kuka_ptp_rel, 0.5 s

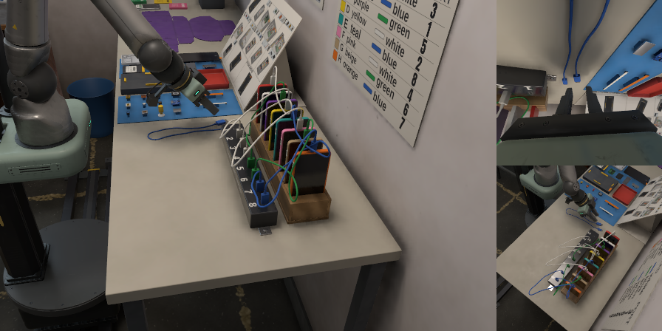R joints 26 9 -2 131 71 30 -108, 489 -117 58, 60 22 -77, -34 94 0, 25. Torso joints 360. Base. Camera 335 -1148 621, 20 78 -59, 97 -22 4

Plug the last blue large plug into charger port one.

PTP_REL {A1 3.23, A2 2.32, A3 4.59, A4 -0.80, A5 2.70, A6 -1.65, A7 -2.12}
SET_torso({t1 1.0})
